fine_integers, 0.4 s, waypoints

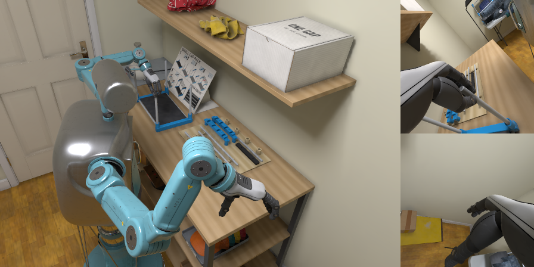R 439 -514 512, 9 -1 -100, 98 -17 9, 96, tips 15 -12 123, 21 106 124, 4 106 125. L 245 489 245, 12 -17 -98, -60 77 -21, 3, tips 15 -37 124, 24 -56 125, 6 -54 124. Base. Camera 234 -960 1122, 14 77 -62, 99 -15 4
43852,-51446,51194,23510,19827,898,9600,1503,-1201,12308,2121,10562,12425,404,10632,12533,24523,48867,24467,-9979,29036,-3165,298,1499,-3709,12370,2402,-5567,12523,589,-5448,12448,0,0,0

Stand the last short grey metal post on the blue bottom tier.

43841,-51452,51213,23510,19827,899,9600,1500,-1198,12309,2123,10560,12426,403,10630,12534,24528,48868,24247,-9980,29029,-3165,0,1699,-5231,11784,2169,-4649,12176,545,-4875,12155,-26,4,2
